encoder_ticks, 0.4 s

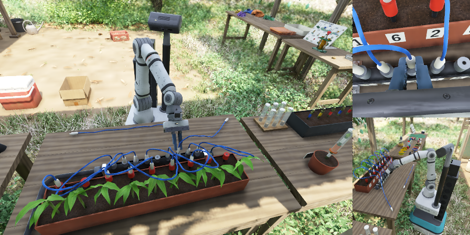R joints -31 3 112 -32 25 41, 567 247 96, 69 16 -70, 24 -97 1, 12. Torso joints 186. Base. Camera 1111 208 726, -77 3 -64, -2 100 6
1696,2082,3319,1684,2328,2519,12,186,0,0,2048

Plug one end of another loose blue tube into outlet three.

1694,2089,3331,1661,2314,2546,0,186,0,0,2048
